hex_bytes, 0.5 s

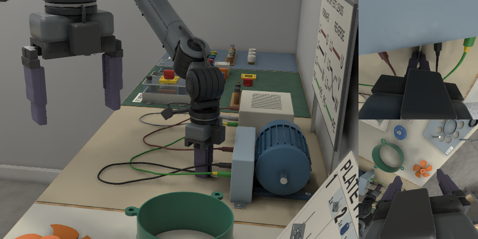R -132 209 608, 0 100 0, -81 0 -58, 94. L 63 499 1005, 1 100 -1, -50 0 -87, 11. Base. Camera 513, 0 35 94, 100 -1 0

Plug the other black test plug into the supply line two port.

80080080080080080000080680968A800800800FFF800800800
